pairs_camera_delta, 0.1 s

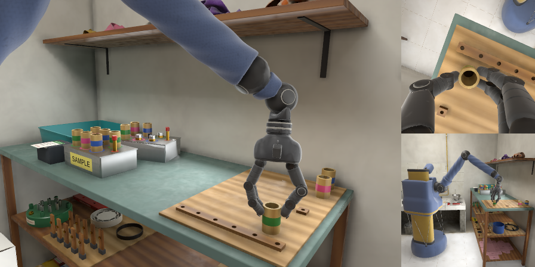R 174 178 691, -7 100 2, -94 -7 32, 34, tips 0 -29 176, 15 28 178, -15 28 178. Base. Camera 372, 2 -98 -19

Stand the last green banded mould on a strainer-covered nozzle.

grip=-15 thumb thumb_x=+0 thumb_y=+10 thumb_z=-3 index index_x=+0 index_y=-9 index_z=-3 middle middle_x=+0 middle_y=-8 middle_z=-2 | base forward=+0 left=+0 turn_left=+0.0
